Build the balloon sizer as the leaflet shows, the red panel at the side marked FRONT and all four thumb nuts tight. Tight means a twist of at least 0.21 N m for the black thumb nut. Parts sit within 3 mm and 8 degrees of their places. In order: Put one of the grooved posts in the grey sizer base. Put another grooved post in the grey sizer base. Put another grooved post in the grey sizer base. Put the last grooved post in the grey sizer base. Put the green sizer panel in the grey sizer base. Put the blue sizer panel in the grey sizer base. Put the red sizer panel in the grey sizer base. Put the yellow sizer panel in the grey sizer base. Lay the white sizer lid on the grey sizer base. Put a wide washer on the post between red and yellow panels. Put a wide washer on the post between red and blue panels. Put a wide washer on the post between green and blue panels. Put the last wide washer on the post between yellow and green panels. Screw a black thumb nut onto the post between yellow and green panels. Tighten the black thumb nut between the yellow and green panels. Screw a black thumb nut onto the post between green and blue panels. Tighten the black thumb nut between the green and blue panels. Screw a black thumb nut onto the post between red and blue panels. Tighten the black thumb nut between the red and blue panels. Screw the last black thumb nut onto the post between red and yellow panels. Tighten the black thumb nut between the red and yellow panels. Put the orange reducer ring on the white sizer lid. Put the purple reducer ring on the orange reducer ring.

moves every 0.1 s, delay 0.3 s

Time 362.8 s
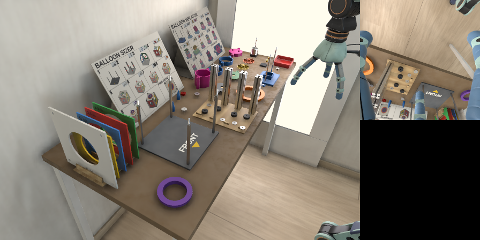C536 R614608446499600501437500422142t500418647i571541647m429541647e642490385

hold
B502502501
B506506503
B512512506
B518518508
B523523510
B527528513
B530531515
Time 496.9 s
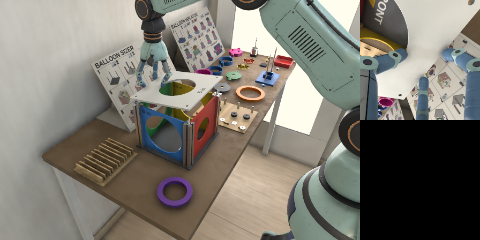C536 R476612458498600501415498552061t500470647i533528648m468527648e539524403

R502500498502500504500
R503499498502500504500
R503500498502500504500
R502500499502500504500
R502500499502500504500
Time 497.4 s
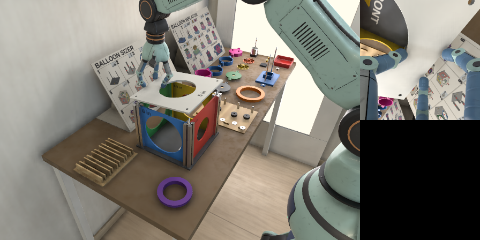C536 R476613458492600504415491553061t500470647i533528648m468527648e542520401

R501499499502500503500
R501500499501500502500
hold
hold
hold
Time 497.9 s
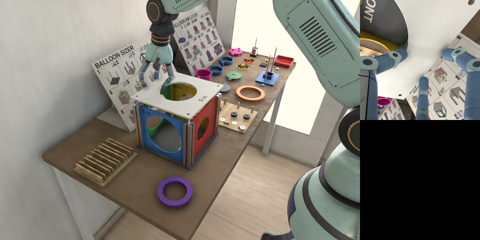C536 R477613457485599508416484552061t500470647i533528648m468527648e545516399

R500502499501499500500
R500504499501498501500
R500504499
R500504500
R500505500
R500505500
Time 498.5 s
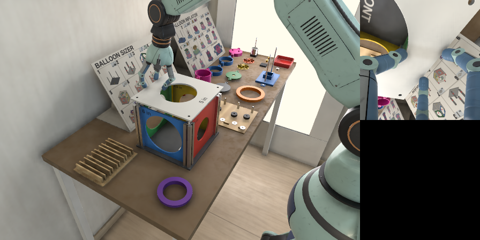C536 R477614457484598509416482551061t500470647i533528648m468527648e545516399

R500505499
R500504499
R500504500
R501505500
R501505500
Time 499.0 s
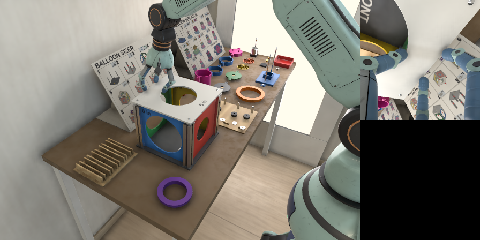C536 R477617457484598508416482551061t500470647i533528648m468527648e545517400

R500504500
R500502500
R500500500
hold
hold
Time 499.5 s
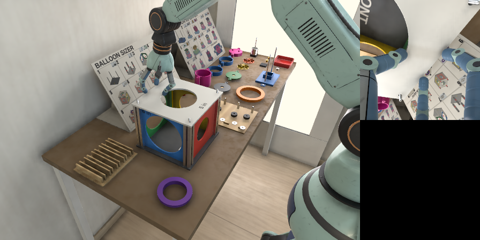C536 R477619457484598509416482551061t500470647i533528648m468527648e544518400

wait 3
R500500500500500500500t500504500i495489499m505489499
Rt500500501i497490500m502490500
Rt500487504i508497502m491497502
Rt500472503i524507502m475507502
Rt500457499i533515499m466516499
Rt500462495i530514496m469515496
Rt500478495
hold
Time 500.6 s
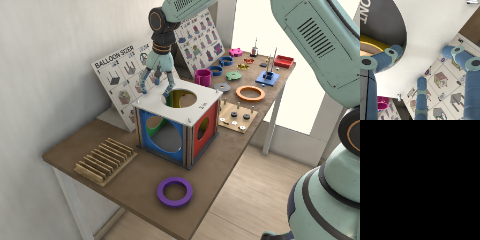C536 R477619457484598509416482550092t500448652i547529651m454529651e544517400

hold
hold
R500499500t500501500i499500500m500499500
R500494500t500513500i490494500m510494500
R501488500
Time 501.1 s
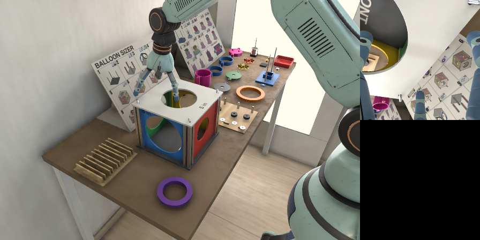C536 R477619457484598509416482551142t500418647i570540647m430541647e544518400

R504480502t500510499i491495499m509495499
R510476506500499499500t500506499i491495499m508495499
R522481513500497498500t500505500i490495500m509495500
R534491519500496498500t500505500i490494500m510494500
R542501523499495497500t500506500i489494500m510494500
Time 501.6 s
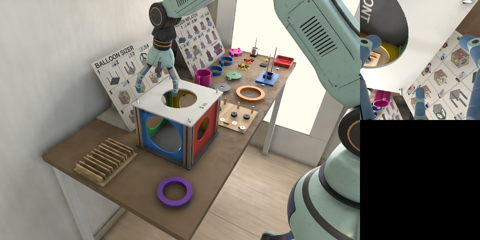C536 R478614457484598509416482550122t500431647i560535647m440535647e546515399

R546508526499495497500t500508500i490494500m510494500
R546512526499495497500t500508500i490494499m510494500
R546513525500494497500t500508500i490494495m510494496
R546516524500494497500t500508500i490494491m510494492
R545519523499494496500t500509500i488493488m512493487
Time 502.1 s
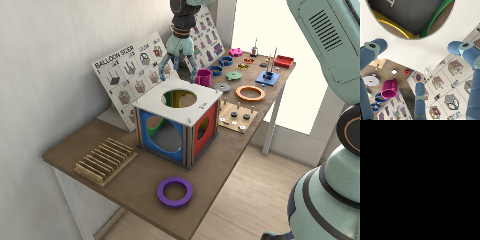C536 R497611468487599507411486544093t500440646i545526647m454526647e554512403

R542525519499494496500t500511497i489494491m511494490
R540532515499494497500t500512493i490494495m510494494
R534538508499495497500t500512489i491495498m509495498
R530543502500495496500t500512489i495497499m505497499
R526547495500494496500t500510493i496498500m505497500
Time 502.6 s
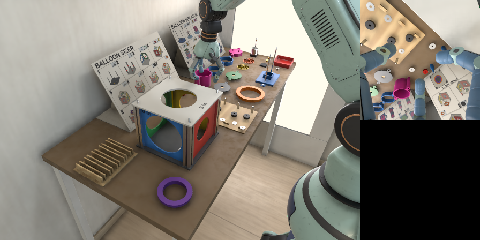C536 R522621481492600504406491533057t500454646i527516635m472516635e561515412

R522548491499494497500t500508497
R517547488499495498500t500506499m502499500
R514545487500496498500t500505500
R510534490t500504500
R505521494t500504499i498498498m503499498
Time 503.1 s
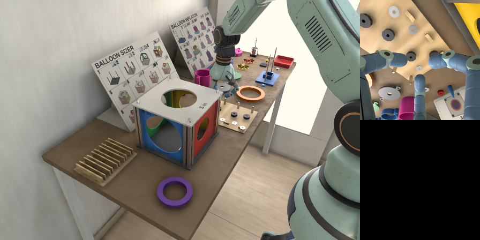C536 R539648480498600501402498522030t500473633i519511633m481511633e562526423

R502509497500500500500t500505498i495497497m506497497
R501503499t500501500i501500500m499500500
Ri502501501m498501501
hold
hold
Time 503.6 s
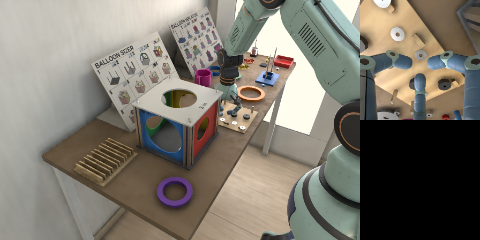C536 R543661476499600501402499519020t500481631i516509631m485509631e561530426

R499501500
R499504499
R499508499
R499511499
R499512499
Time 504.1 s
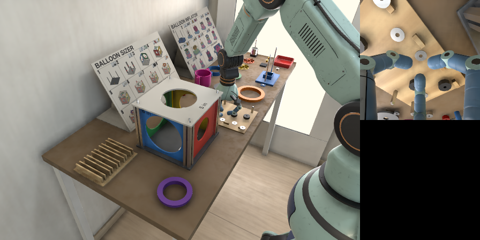C536 R543662476500600501402499519025t500479632i518510632m482510632e561531426

R499511499
R499508500
R499505500
hold
hold
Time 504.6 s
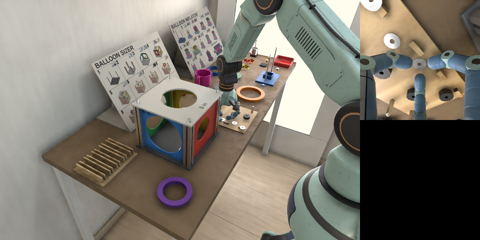C536 R542667476500600501402499519025t500479632i518510632m482510632e560534427

hold
Rt500505500i496498500m504498500
R500501500
Rt500505500i496498500m504498500
R500500500t500504500i496498500m504497500
Rt500504500i496498500m504497500
Rt500504500i496498500m504497500
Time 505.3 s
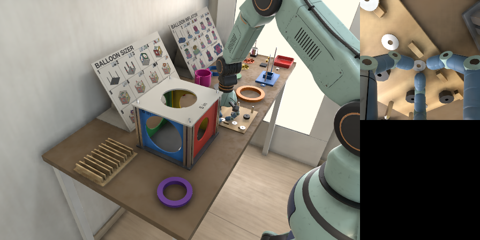C536 R542668476500600501402499519019t500483632i516509632m485509632e559535428

Rt500504500i496497500m504498500
Rt500504500i496497500m504498500
Rt500504500i496497500m504498500
Rt500505500i496498500m504498500
R500501500t500505500i495498500m504498500
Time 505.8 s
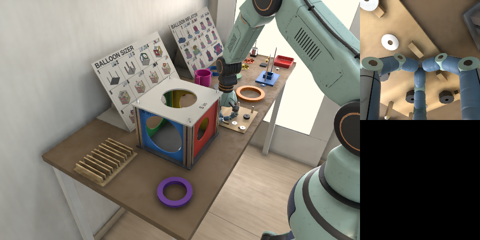C536 R542668476500600501402499519005t500490632i510506633m491505633e559535428

Rt500502499i497498498m503498498
R500501500t500504496i494496495m506496495
Rt500505496i493496495m507496495
R500501500
hold
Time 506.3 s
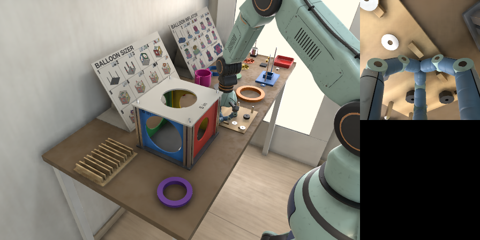C536 R542669476499600501402499519000t500493633i507504633m493504633e559535428

hold
R500499500t500503497i495497496m505497496
R500497500t500496499i502501498m498501498
R500496500t500488500i509505499m491505499
R500496500t500486502i512507500m488507500
R500497500t500490500
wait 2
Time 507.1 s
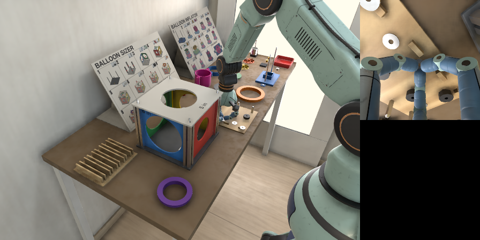C536 R542667476500600501402499519016t500483633i513508632m487508632e560534428

hold
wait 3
R500502501499499500500
R499504501
R500506501
R500506500
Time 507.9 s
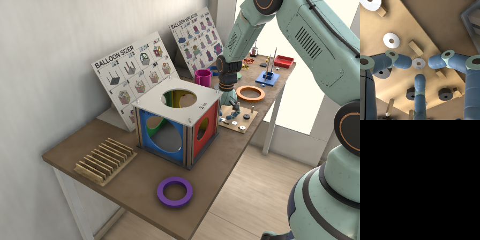C536 R542667476500600501402499519027t500478633i519511633m481511633e560534427

R500505500
R500504500
R500500500
hold
hold
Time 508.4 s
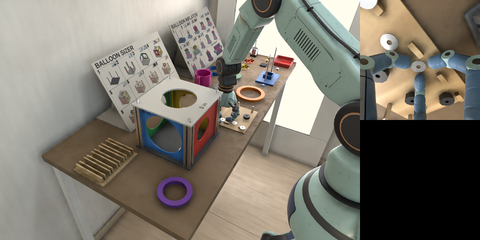C536 R542669476500600500402499518027t500478632i519511632m481511632e559536429

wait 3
Rt500506500i496498500m504498500
hold
Ri496498500m504498500
Rt500504500i496498500m504497500
Rt500503500i496498500m504497500
Rt500504500i496498500m504497500
Rt500500499i498499499m502499499
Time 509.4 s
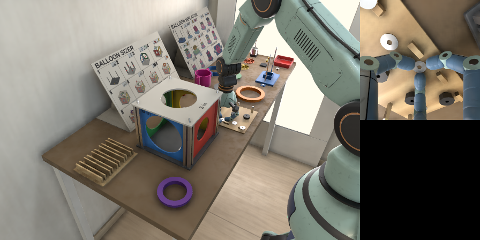C536 R542669476499600500402499518018t500484632i515509633m485509633e559536429

Rt500502497i495497496m505497496
hold
hold
Ri495498497
hold
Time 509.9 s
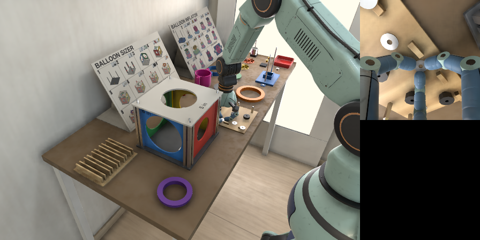C536 R542669476499600500402499518015t500485633i514507633m486507633e559536429

hold
R500495500
R500487501
R500474502
R501462502
R501454503
R501451503
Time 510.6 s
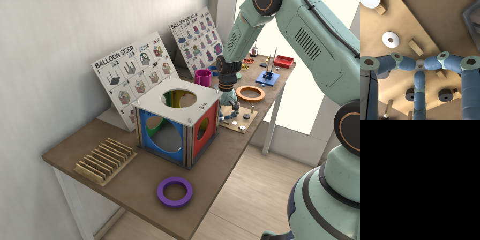C536 R542665477499600500402499518015t500484632i514507633m486507633e560532426

R499449502
R497449499
R494451493
R490455486
R486460477
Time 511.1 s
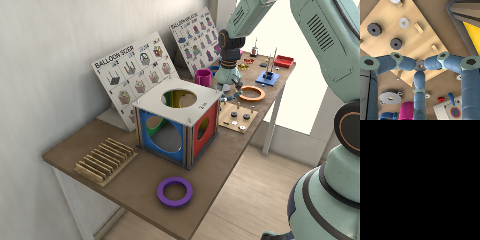C536 R542642478499600501402499518015t500484632i514507633m486507633e564519418

R483466468
R483475464
R485482463
R489490472
R493495481
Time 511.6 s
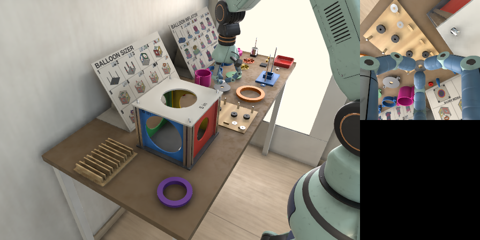C536 R536618467499600501402499518015t500484632i514507633m486507633e567505403

R497498492
hold
R500500500
hold
hold
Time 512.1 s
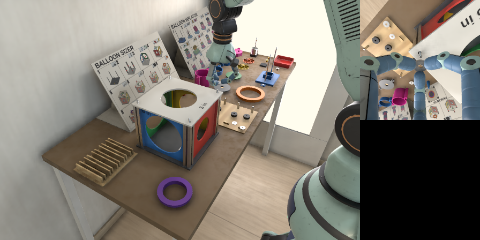C536 R531612454499600501402499518015t500484632i514507633m486507633e567500393

R500502500
R500504500
R500505501
R500505501
R500505500
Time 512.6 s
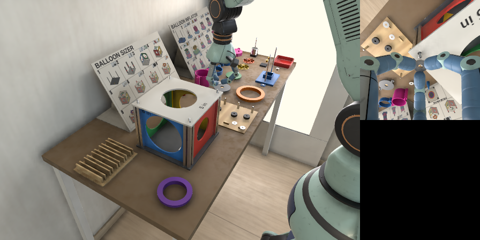C536 R531613454499600500402499518015t500484632i514507633m486507633e567500393

R499505500
R499505500
R500505500
R500505500
R500505501
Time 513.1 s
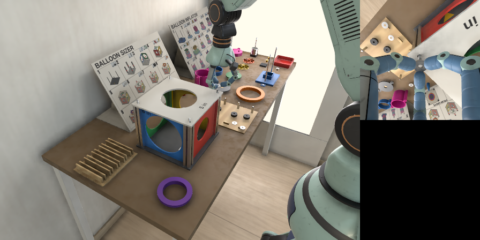C536 R530615454499600500402499518015t500484632i514507633m486507633e566501394

R500505500
R500505500
R500505500
R500505500
R500505500
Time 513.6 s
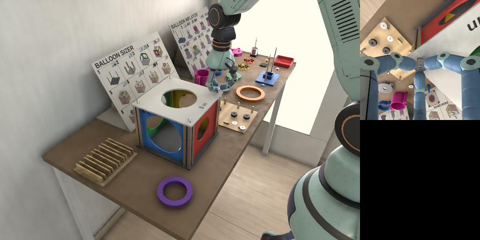C536 R530619454499600500402499518015t500484632i514507633m486507633e565502396

R500505500
R500505500
R500505500
R500504500
hold
